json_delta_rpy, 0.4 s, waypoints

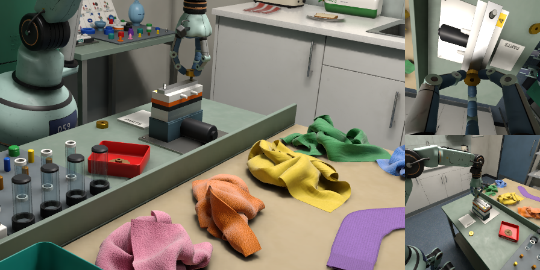R 530 -110 170, 1 0 -100, -91 42 -1, 25, tips 0 -21 145, 18 10 146, -18 9 146. Base. Camera 1167 -1484 570, -37 86 -36, 91 42 6

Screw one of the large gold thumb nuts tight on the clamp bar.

{"arm": {"position": {"x": -0.1, "y": 0.4, "z": -3.0}, "grip": 0.07, "thumb": {"thumb_x": 0.0, "thumb_y": 12.4, "thumb_z": -5.3}, "index": {"index_x": -17.9, "index_y": -9.7, "index_z": -9.8}, "middle": {"middle_x": 17.7, "middle_y": -9.8, "middle_z": -9.7}}}
